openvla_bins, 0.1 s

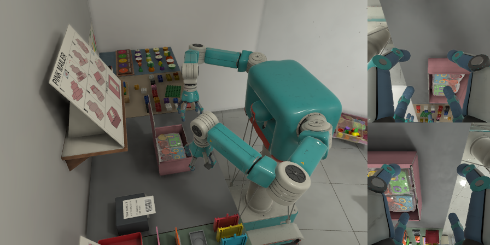R 31 -39 1274, 1 88 47, 84 25 -49, 105, tips 0 -60 124, 60 0 124, 0 59 124, -58 0 123. L 58 140 1001, -3 62 78, -56 64 -53, 75, tips 0 45 123, 44 0 123, 0 -44 123, -44 0 123. Base. Camera 1721, 0 -77 -64

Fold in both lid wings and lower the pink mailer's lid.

112 117 128 119 131 125 184 128 129 128 125 128 128 128 125 128 131 128 128 116 123 127 139 126 129 124 128 126 128 125 128 128 128 131 128 131 128 128 128 128 128
